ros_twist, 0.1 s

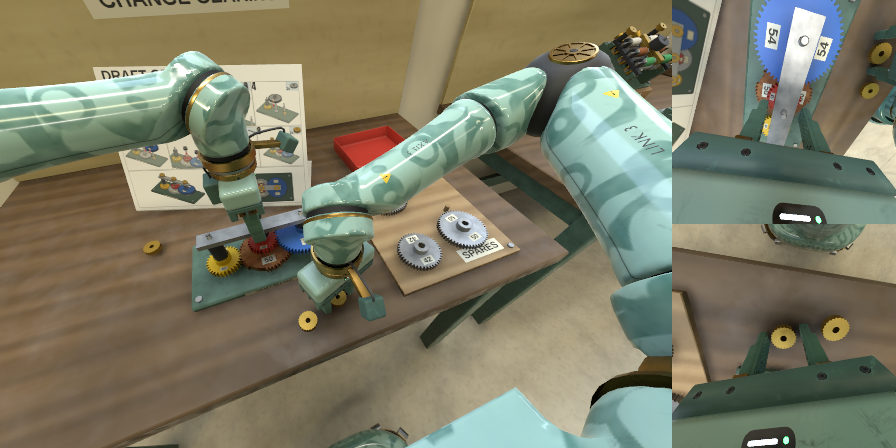R 390 -93 4, 0 0 -100, -37 93 0, 43. L 530 8 90, 0 -1 -100, -100 -1 0, 44. Base. Camera 219 -27 410, 62 -23 -75, -35 -94 0

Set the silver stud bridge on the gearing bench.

right_twist: {linear: {x: 0.000, y: 0.000, z: 0.000}, angular: {x: 0.00, y: 0.00, z: 0.00}}
right_gripper: {position: 0.043}
left_twist: {linear: {x: -0.004, y: -0.005, z: -0.001}, angular: {x: 0.00, y: 0.00, z: 0.00}}
left_gripper: {position: 0.021}
cmd_vel: {linear: {x: 0.000, y: 0.000}, angular: {z: 0.00}}
